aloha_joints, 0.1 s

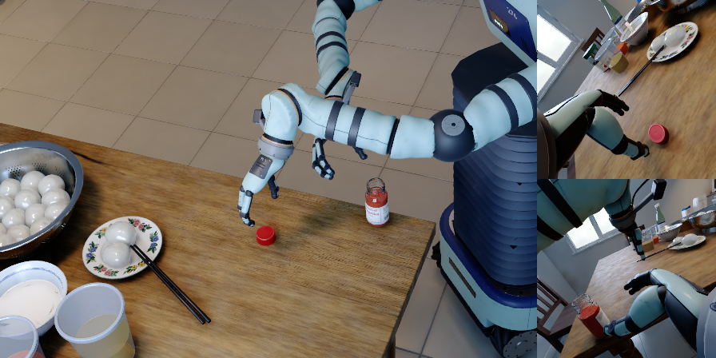R joints 73 40 -62 101 -150 24 -78, 562 97 84, -16 92 -36, 98 17 0, 64, tips 13 1 105, 18 77 105, 3 78 105. L joints 94 29 -49 54 67 -105 99, 755 140 96, -1 0 -100, -87 -48 0, 64, tips 13 -1 104, 18 -77 106, 4 -78 105. Torso joints 115. Camera 965 1173 1188, -16 -70 -70, -93 35 -14
[1.643, 0.512, -0.849, 0.942, 1.176, -1.830, 1.724, 0.79, 0.013, -0.001, 0.104, 0.018, -0.077, 0.106, 0.004, -0.078, 0.105, 1.278, 0.705, -1.084, 1.762, -2.612, 0.418, -1.360, 0.79, 0.013, 0.001, 0.105, 0.018, 0.077, 0.105, 0.003, 0.078, 0.105, 0.115]

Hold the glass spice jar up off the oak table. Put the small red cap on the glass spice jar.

[1.619, 0.469, -0.876, 0.872, 1.105, -1.738, 1.715, 0.79, 0.013, -0.001, 0.104, 0.018, -0.077, 0.105, 0.004, -0.078, 0.105, 1.239, 0.654, -1.070, 1.722, -2.651, 0.399, -1.362, 0.80, 0.013, 0.001, 0.104, 0.018, 0.077, 0.105, 0.003, 0.078, 0.105, 0.116]
